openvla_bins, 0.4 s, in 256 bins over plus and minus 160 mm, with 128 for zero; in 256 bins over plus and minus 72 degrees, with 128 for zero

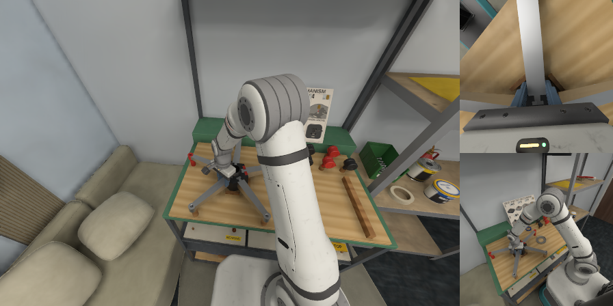R -30 134 794, -1 72 69, -72 -48 49, 35. Base. Camera 737, 0 -71 -70

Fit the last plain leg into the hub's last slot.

128 128 129 128 128 128 107 128 128 128
